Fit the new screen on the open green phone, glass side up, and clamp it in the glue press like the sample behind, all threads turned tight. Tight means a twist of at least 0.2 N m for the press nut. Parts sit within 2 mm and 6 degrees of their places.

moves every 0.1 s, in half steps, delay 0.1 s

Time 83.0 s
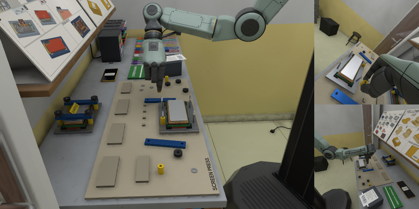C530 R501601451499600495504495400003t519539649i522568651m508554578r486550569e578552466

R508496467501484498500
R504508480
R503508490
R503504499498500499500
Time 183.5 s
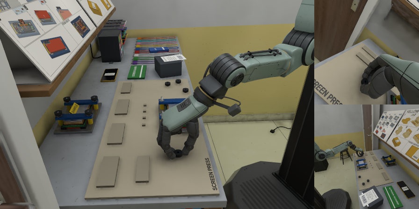C530 R513621384498600500401498488018t520537649i530575650m508573650r486548574e615566441

R499496502i500496499r500501497
R498488506r500501497
R496482511500494500500m499495498
R495480517499482502500t500509498r500501498
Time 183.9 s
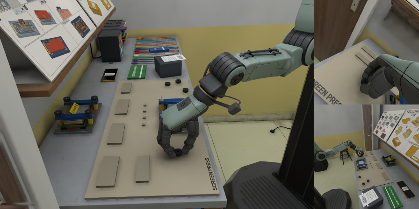C530 R513619385498600500401498487017t520538649i531575650m508573650r486550569e615566442

R492482525500472500500r500502498
R491482529500464500500t500510498i499495499m500494498
R492482533500458500500t500510497
R492484533500456500500
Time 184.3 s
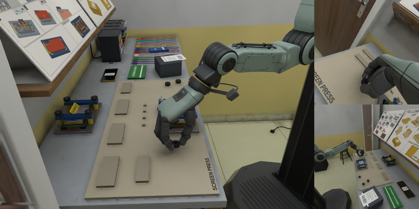C530 R511616390498600500405498468017t520538649i531575650m508573650r486552567e616567444

R489482534500454500500t499511497
R489480534500452500500
R489482534501450498500
R489482534501448498500
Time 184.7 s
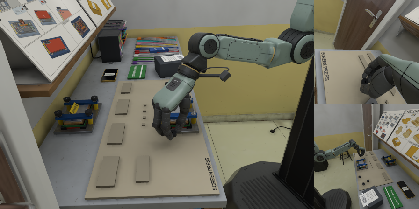C530 R510612397498600499422498437017t520538649i531575650m508573650r486552567e612566447

R489482536500446500500
R489482536500444500500
R489480536501444498500
R488480538501446498500
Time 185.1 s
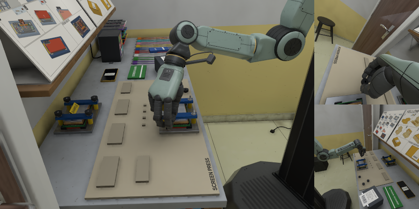C530 R507607406499600498460497409017t519538649i531575650m508573650r486552567e598562449

R489482541501446498500
R489484541503448499500
R488486538503454499500
R489492534501462498500
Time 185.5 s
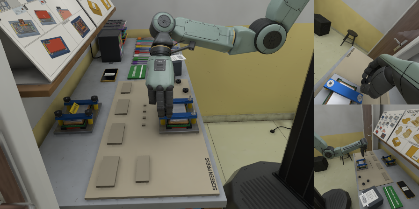C530 R505603414499600498495498400017t519538649i531575650m508573650r486552567e587558451

R490496531501470498500
R495504524503482499500
R497510518502492501500
R498508508
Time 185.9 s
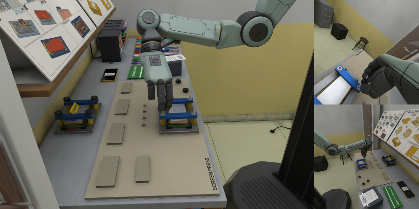C530 R503603421500600498518498402017t519538649i531575650m508573650r486552567e578553453

hold
hold
hold
R500504500501500498500
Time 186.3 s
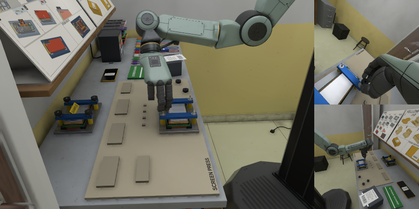C530 R503603422500600498519498402017t519538649i531575650m508573650r486552567e578553453

R499506502501500496500
R499506502
R500506500
R500506500
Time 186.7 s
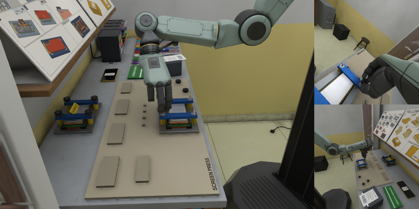C530 R503605422502600499519498402017t519538649i531575650m508573650r486552567e577552453

R500506500
R500506500
R500506500
hold
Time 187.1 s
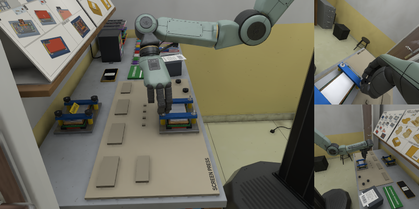C530 R503606422502600499519498402017t519538649i531575650m508573650r486552567e577552453

hold
hold
R500504500t501514496i499493498m500493497
R500508500t501515495i499493497m500492496
R500508500499502502500
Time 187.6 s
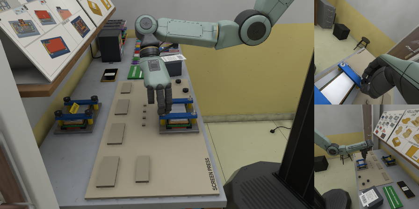C530 R503607422502600499519498402017t520538649i531574650m508573650r486552567e577552453

R500506500499504504500t501515496
R502504501499508502500
R502502501500516500500
R500502500500544500500
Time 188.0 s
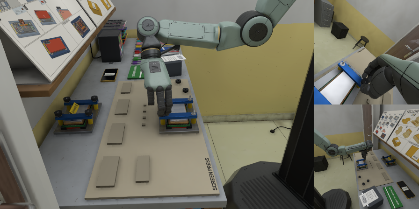C530 R503608422500600498514498401016t520538649i531574649m508572650r486552567e580554453

R502502501500572500500
R502502501500582500500
R503502499500582500500
R503502499500578500500
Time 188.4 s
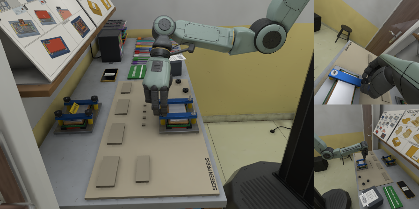C530 R503608422500600498462498408016t520538649i531574649m508572650r486552567e597562453

R501502498499572502500
R501502498499568502500
R503502499500564500500
R501502498502562501500
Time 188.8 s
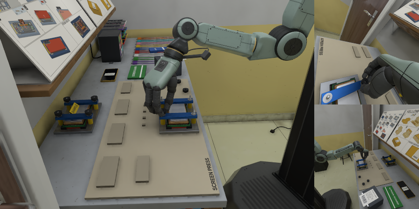C530 R503608422499600498419498441016t519538649i531574649m508572650r486552567e610566451

R501502498502560501500
R501500498499558502500
R500502500499558502500
R500502500502560501500
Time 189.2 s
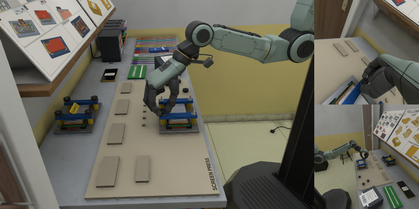C530 R503608422498600499402498483016t519538649i531574649m508572649r486552567e616567449

R501500498502560501500
R499502497500560500500
R498502499500562500500
R498500499500564500500
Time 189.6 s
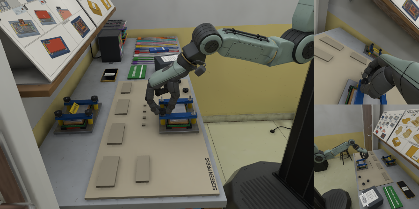C530 R503608422498600500403498523016t519538649i531574649m508572649r486552567e615567447

R499502497501568498500t501516495m499493498
R498502499501574498500
R498502499501578498500
R498502499501582498500
